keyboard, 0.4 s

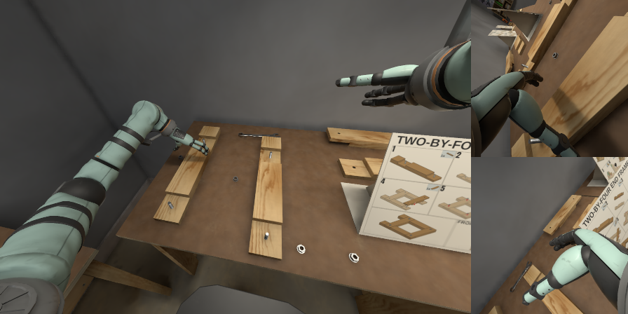R 219 122 288, -46 41 79, 86 42 29, 81, tips 13 -10 103, 18 89 104, 3 90 105. L -192 432 465, 4 98 17, -98 1 19, 81, tips 12 28 92, 18 -106 93, 4 -106 94. Base. Camera 505, -2 71 71, 100 3 0

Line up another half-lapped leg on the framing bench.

L> f23
